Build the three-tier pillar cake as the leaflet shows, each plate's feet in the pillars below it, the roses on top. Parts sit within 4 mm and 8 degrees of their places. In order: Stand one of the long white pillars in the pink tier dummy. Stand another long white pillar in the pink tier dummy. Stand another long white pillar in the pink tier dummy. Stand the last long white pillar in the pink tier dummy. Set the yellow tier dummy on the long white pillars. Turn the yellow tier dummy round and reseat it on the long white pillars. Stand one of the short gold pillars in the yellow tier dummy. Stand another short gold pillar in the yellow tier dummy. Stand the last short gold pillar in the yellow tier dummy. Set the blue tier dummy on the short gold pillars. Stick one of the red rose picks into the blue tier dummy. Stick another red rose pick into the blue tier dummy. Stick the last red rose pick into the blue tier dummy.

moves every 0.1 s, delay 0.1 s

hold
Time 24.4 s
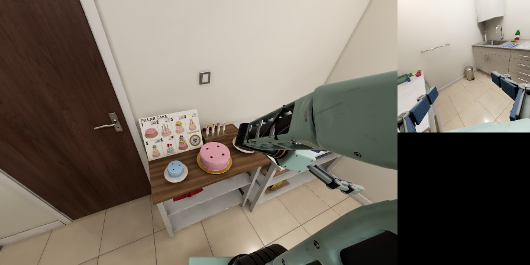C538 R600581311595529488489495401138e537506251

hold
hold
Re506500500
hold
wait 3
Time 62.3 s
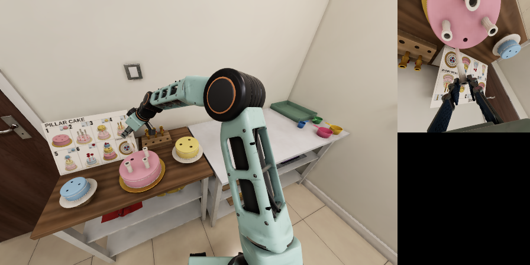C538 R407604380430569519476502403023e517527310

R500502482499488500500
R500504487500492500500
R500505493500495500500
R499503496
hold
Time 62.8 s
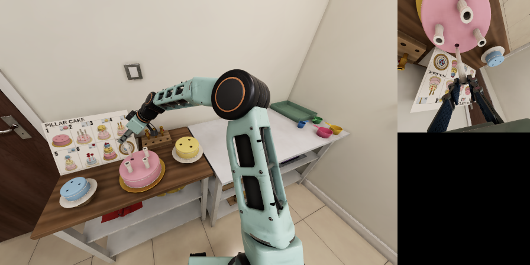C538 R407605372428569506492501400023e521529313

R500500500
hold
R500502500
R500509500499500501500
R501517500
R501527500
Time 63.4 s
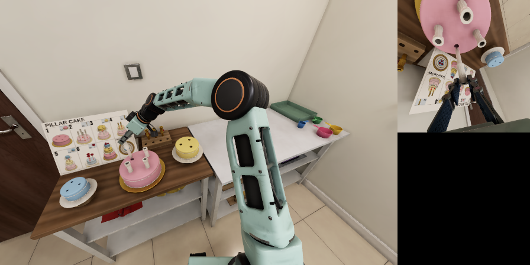C538 R407607372428569506492500400023e521530314

R500534500
R500535500
R500532501
R500524500
R500516500
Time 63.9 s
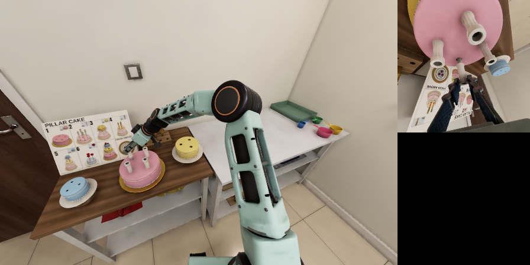C538 R407624372427568506492500400023e522537321

R500506500
R500501500
hold
hold
hold
R500500500500500500511
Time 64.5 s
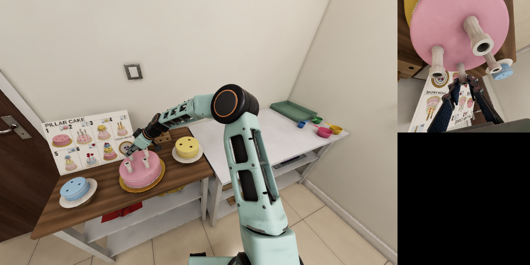C538 R407628372427568506492500400023e522539323

hold
hold
hold
hold
hold
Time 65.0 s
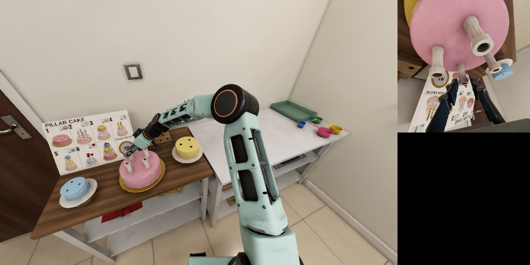C538 R407628372427568506492500400034e522539323

hold
R506494500
R514487499
R526480498503501499500
R535477497506502497500
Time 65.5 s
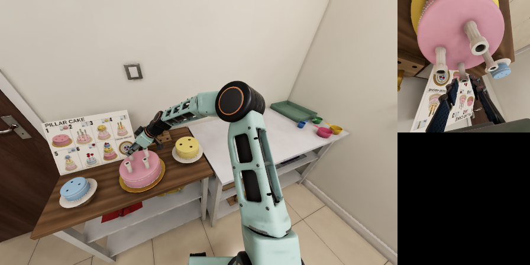C538 R412624372427568506492501400034e524537321

R537479495510504494500
R535485496514506492500
R531490496516506491500
R529494497516506491500
R526497498515506491500
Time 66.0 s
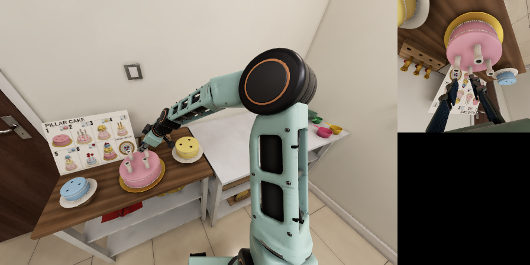C538 R430615370437572530484526405034e531520302

R524498497515506491500
R522500497514506492500
R519501497512505493500
R519503498512505494500
R520505498512505494500e483496477
